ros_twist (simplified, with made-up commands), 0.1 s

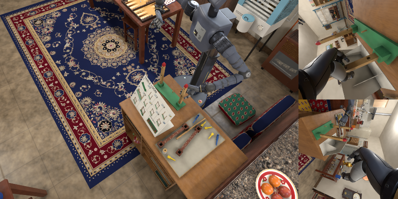R 438 -200 430, 79 21 -57, -26 97 0, 30, tips 15 16 124, 15 78 125, 6 43 74, -10 40 66, -21 39 60. L 393 341 162, 90 21 -38, -22 97 2, 22, tips 15 -21 124, 15 -73 125, 6 -43 74, -10 -40 66, -22 -40 59. Base. Camera 1030 949 1499, -23 -44 -87, -91 41 4

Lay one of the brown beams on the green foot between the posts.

right_twist: {linear: {x: 0.000, y: 0.000, z: 0.000}, angular: {x: 0.00, y: 0.00, z: 0.00}}
right_gripper: {position: 0.031}
right_thumb: {thumb_x: 0.000, thumb_y: 0.000, thumb_z: 0.000}
right_index: {index_x: 0.000, index_y: 0.000, index_z: 0.000}
right_middle: {middle_x: 0.000, middle_y: 0.000, middle_z: 0.000}
right_ring: {ring_x: 0.000, ring_y: 0.000, ring_z: 0.000}
right_little: {little_x: 0.000, little_y: 0.000, little_z: 0.000}
left_twist: {linear: {x: -0.102, y: -0.024, z: 0.005}, angular: {x: 0.00, y: 0.00, z: 0.00}}
left_gripper: {position: 0.023}
left_thumb: {thumb_x: 0.000, thumb_y: 0.000, thumb_z: 0.000}
left_index: {index_x: 0.000, index_y: 0.000, index_z: 0.000}
left_middle: {middle_x: 0.000, middle_y: 0.000, middle_z: 0.000}
left_ring: {ring_x: 0.000, ring_y: 0.000, ring_z: 0.000}
left_little: {little_x: 0.000, little_y: 0.000, little_z: 0.000}
cmd_vel: {linear: {x: 0.000, y: 0.000}, angular: {z: 0.00}}
